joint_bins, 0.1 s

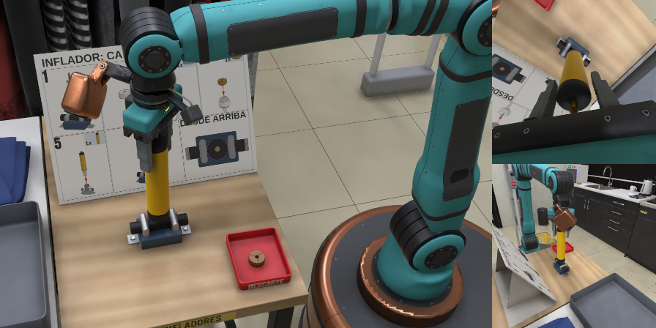R joints -13 2 93 0 84 40, 669 136 997, 0 0 -100, 46 89 0, 52. Camera 588 946 1742, -7 -73 -69, -100 3 6

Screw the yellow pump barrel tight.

128 128 128 129 128 85 121
